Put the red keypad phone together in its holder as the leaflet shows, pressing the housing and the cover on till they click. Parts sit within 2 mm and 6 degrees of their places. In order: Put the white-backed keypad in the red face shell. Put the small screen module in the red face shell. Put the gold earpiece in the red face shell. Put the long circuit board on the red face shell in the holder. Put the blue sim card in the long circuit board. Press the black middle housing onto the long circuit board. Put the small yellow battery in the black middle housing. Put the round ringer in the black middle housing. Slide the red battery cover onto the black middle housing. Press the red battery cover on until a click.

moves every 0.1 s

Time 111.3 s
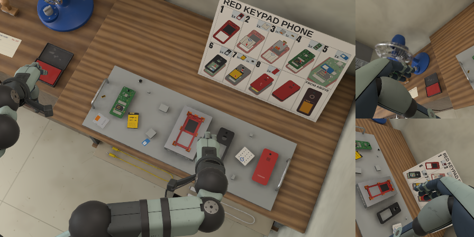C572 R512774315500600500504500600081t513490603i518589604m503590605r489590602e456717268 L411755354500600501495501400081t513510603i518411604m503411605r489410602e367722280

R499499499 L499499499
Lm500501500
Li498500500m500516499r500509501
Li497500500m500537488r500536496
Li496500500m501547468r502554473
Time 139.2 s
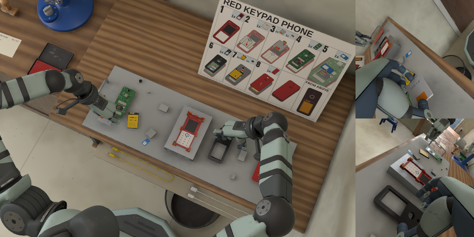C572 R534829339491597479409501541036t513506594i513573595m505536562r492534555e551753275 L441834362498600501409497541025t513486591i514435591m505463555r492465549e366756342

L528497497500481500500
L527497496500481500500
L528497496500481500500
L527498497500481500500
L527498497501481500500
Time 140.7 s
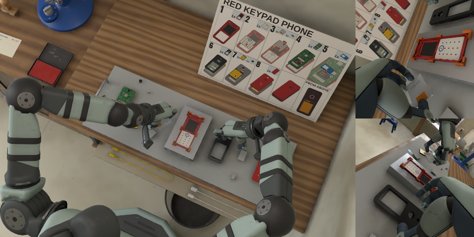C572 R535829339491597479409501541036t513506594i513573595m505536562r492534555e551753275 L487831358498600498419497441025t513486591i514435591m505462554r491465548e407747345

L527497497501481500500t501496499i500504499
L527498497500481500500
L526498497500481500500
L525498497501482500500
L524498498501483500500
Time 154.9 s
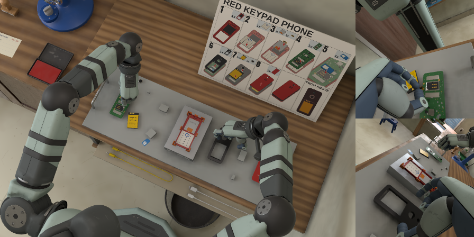C572 R535829339491597479409501541036t513506594i513573595m505536562r492534555e551753275 L453831378476597496479499598000t515471590i516456592m505463557r492465550e423758347

L514499496500481500500
L514499495500481500500
L514500495500482500500
L513500496500482499500
L514499496500481499500
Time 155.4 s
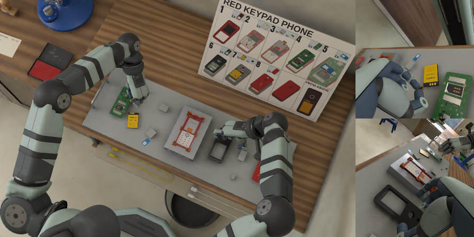C572 R535829339491597479409501541036t513506594i513573595m505536562r492534555e551753275 L461831375479597487446499584000t515471590i516456592m505463557r492465550e418759350

L513499496500481500500
L514499496500481500500
L514499496501481500500
L514499496501481500500
L513499496500482500500
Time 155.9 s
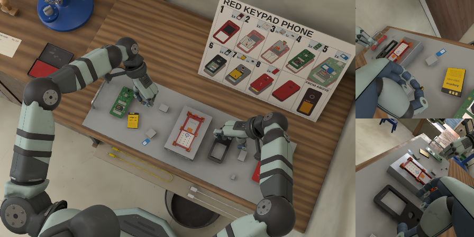C572 R535829339491597479409501541036t513506594i513573595m505536562r492534555e551753275 L470830373484597481421499561000t515471590i516456592m505463557r492465550e411759351

L513499495500482499500
L514500495500481499500e487506504
L514499496500481500500e488507504
L513499496500481500500
L514499495500481500500
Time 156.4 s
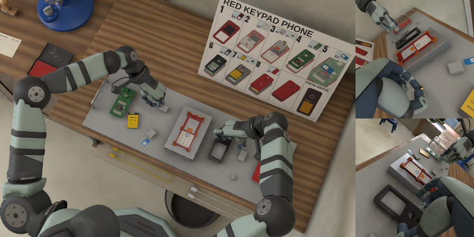C572 R535829339491597479409501541036t513506594i513573595m505536562r492534555e551753275 L478830371492597476404499529000t515470590i516456592m505463557r492465550e404760352

L514499495500482500500
L513499495501482500500
L514499495501481500500
L514499496500481500500
L513499496500481499500t499499500i500503498
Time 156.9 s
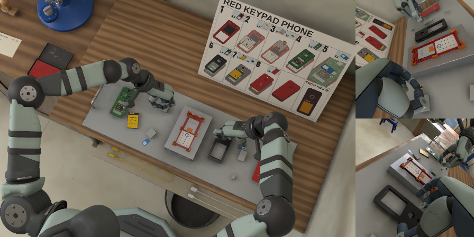C572 R534829339491597479409501541036t513506594i513573595m505536562r492534555e551753275 L486830369500597475400499494000t515470590i516456592m505463557r492465550e400761353

L513499495500481499500
L514500495500482500500
L514499495500482500500
L514499495501481500500
L514499495501481500500
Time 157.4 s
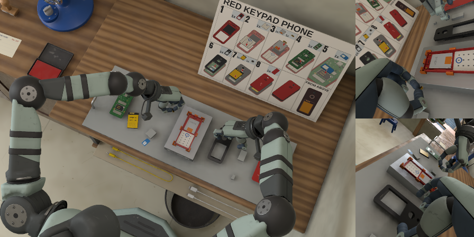C572 R535829339491597479409501541036t513506594i513573595m505536562r492534555e551753275 L494830367509597477408499460000t515470590i516456592m505463557r492465550e401760352

L514499495500481500500
L514499495500482500500
L513499495500481500500
L513499495501481500500e519500497
L514499495501481500500
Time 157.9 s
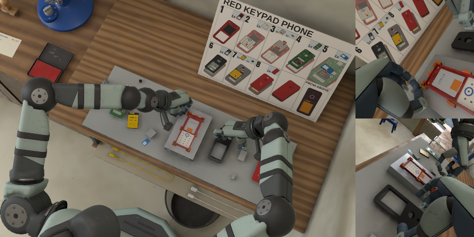C572 R535829339491597479409501541036t513506594i513573595m505536562r492534555e551753275 L502830365517597482428499431000t515470590i516456592m505463557r492465550e410758351

L514499495500482500500
L514499496500481500500
L513499496501482500500
L511500495501484500500
L507506496500489500500
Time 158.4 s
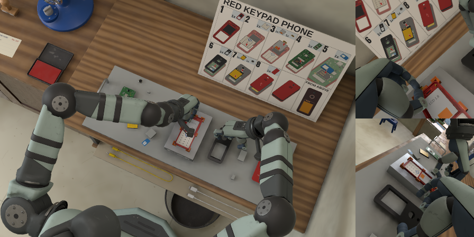C572 R535829339491597479409501541036t513506594i513573595m505536562r492534555e551753275 L510830363522597488453499412000t515470590i516456592m505463557r492465550e423757346

L504512498500494500500
L501510499
hold
hold
hold
L499501500
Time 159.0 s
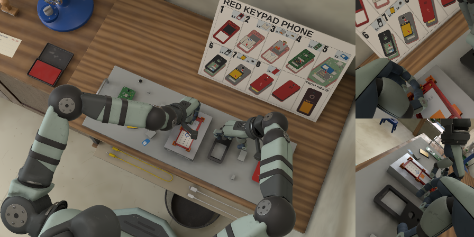C572 R535829339491597479409501541036t513506594i513573595m505536562r492534555e551753275 L510834363522597489456499410000t515470590i516456592m505463557r492465550e427758346

L499503500
L499503500
L499502500
hold
hold
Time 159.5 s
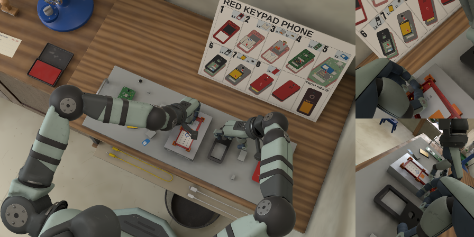C572 R535829339491597479409501541036t513506594i513573595m505536562r492534555e551753275 L511835363522597489456499410000t515470590i516456592m505463557r492465550e427759346

hold
L498501499
hold
L498501499
hold
hold
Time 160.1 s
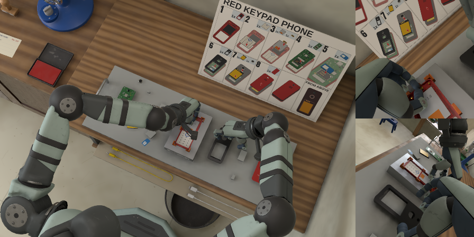C572 R535829339491597479409501541036t513506594i513573595m505536562r492534555e551753275 L510835363522597489456500410000t515470590i516456591m505463557r492465550e427759346

L499501499503499499500t501498500i501504498
L498501499506500497500t501497500m500500499
L498500499508500497500r500500499
L499500498508500497500m500500498
L499500498507500497500t500497499r500499498
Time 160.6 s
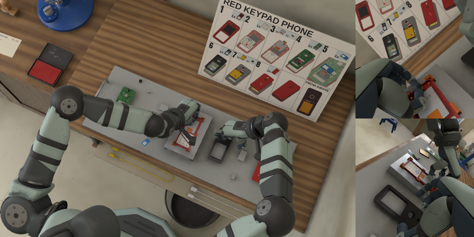C572 R535829339491597479409501541036t513506594i513573595m505536562r492534555e551753275 L511835363527596500457512411000t515470590i516456592m505463555r492465549e428759346

L499499499506501497500i501504497
hold
L498499499501500499500t500499500i500503498r500500501
Lm500500501
L499499499m500500502r500501502
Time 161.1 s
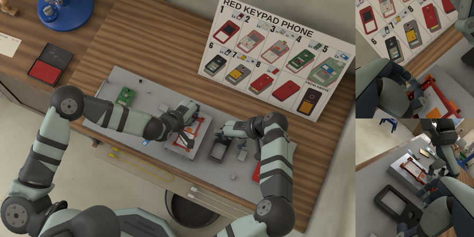C572 R535829339491597479409501541036t513506594i513573595m505536562r492534555e551753275 L510835363529596504457517411000t515470590i516456592m505463555r492464549e428759345

hold
hold
L499499500
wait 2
Li500502499
Lt500499500i500501500
Lt500501500i500499500
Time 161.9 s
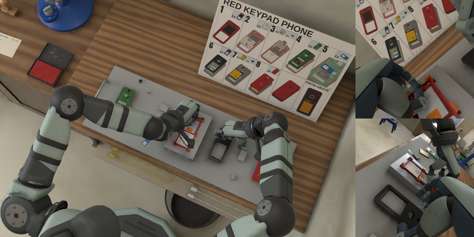C572 R535829339491597479409501541036t513506594i513573595m505536562r492534555e551753275 L511835363529596504457517411000t515470590i516456592m505463557r492465550e428759345

hold
Lt500502500
Lt500502500i500499500
Lt500504500i499494500m500500502r500500502
Lt500504500i499492500m500501503r500501503
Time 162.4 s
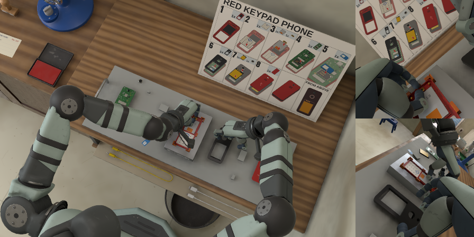C572 R535829339491597479409501541036t513506594i513573595m505536562r492534555e551753275 L511835363529596504457517411002t515472590i516454592m505463557r492465551e428759345

Lt500502500m500500504r500501504
Lm500501503
L499499500t500499500m500500502r500500502
L499494500499500500500m500500502
L498490499497500501500
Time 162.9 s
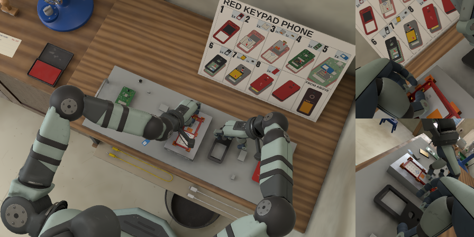C572 R535829339491597479409501541036t513506594i513573595m505536562r492534555e551753275 L511834363529596503457516411006t515474590i515447592m505464562r492466555e427758345

L497490498495500502500
L497494498495501503500
L498496499495501503500
L498496499495501502500
hold
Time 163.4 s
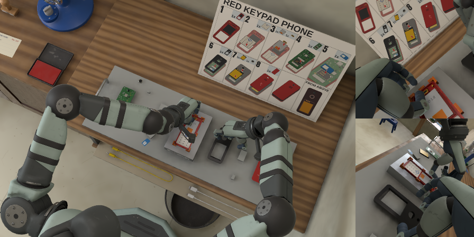C572 R535829339491597479409501541036t513506594i513573595m505536562r492534555e551753275 L510831362524597494455506411006t515474590i515447592m505464563r492466555e426756345

hold
hold
R505499496 L491500502500506500500t499504500i499497499e487504507
R511499494 L483500504500512501500t499507500i499493499e473505512
R508499496 L476500505499516501500t499509501i499491500
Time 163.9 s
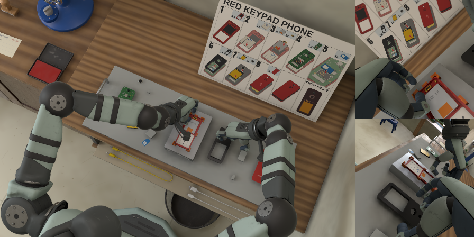C572 R537829338491597479409500541036t513506594i513573595m505536562r492534555e551753274 L507831363523597492447505415010t514477590i514444591m505464563r492466555e420757348

L474500506499518500500t499507500
L474500506499519500500
L474500506499519500500i500499500
L475500506499519500500
L474501506499519500500
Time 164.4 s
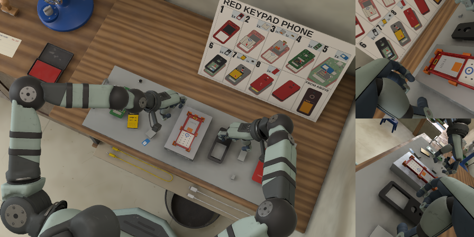C572 R538829338491597479409501541036t513506594i513573595m505536562r492534555e551753274 L493832367518597483422503438020t513484590i514438592m505464563r492466555e400759352

L474500506499519500500
L474500506500519501500
L475500506500519501500
L475500506499519501500
L475500506499519501500
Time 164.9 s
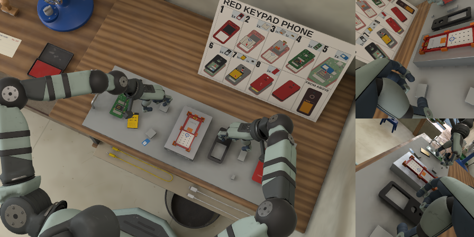C572 R538829338491597479409501541036t513506594i513573595m505536562r492534555e551753274 L479832370509597477405502469020t513484590i514438592m505464563r492466555e389761352

L476500506500518501500
L475501505500518501500
L475500505500519501500
L475500506500519501500
L475500505500519501500
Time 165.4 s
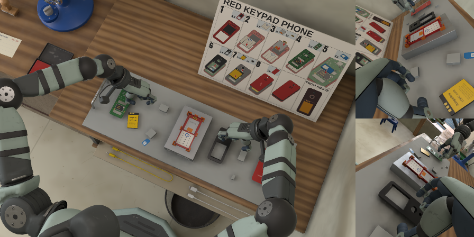C572 R538829338491597479409501541036t513506594i513573595m505536562r492534555e551753274 L466833374499597476400500504020t513484590i514438592m505464563r492466555e386761351

L475500505500519501500
L476500505500518501500
L477501505500518501500
L478502504500516501500
L484507502500512501500
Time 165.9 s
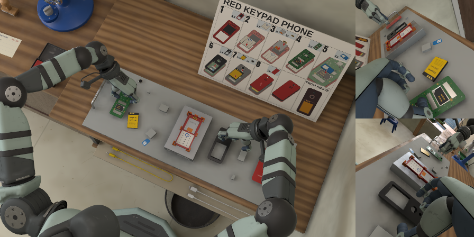C572 R538829338491597479409501541036t513506594i513573595m505536562r492534555e551753274 L453834377490597478407499536020t513484590i514438592m505464563r492466555e390758351

L491512501500507500500
L496510500
hold
hold
hold
hold
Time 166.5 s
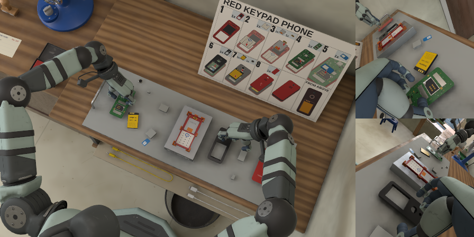C572 R538829338491597479409501541036t513506594i513573595m505536562r492534555e551753274 L451837378489597479409499542020t513484590i514438592m505464563r492466555e391760352

hold
L500499499
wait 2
L500504499
L501509499
L500511499
L499508499
